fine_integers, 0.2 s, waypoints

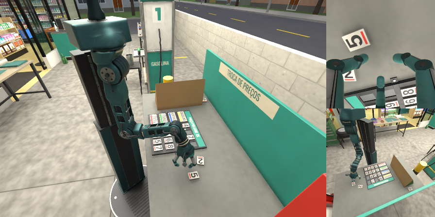R 346 184 47, -1 0 -100, -98 -19 1, 59, tips 0 -38 152, 33 19 153, -33 19 152. Base. Camera 674 -217 819, -63 50 -60, 63 77 -2
34624,18372,4695,24204,-19941,-115,5912,0,-3780,15221,3278,1892,15259,-3285,1897,15230,0,0,0

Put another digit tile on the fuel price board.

39503,18370,4531,22937,-21424,23,5927,0,-3839,15219,3268,1929,15206,-3289,1914,15208,-10,-1,-4
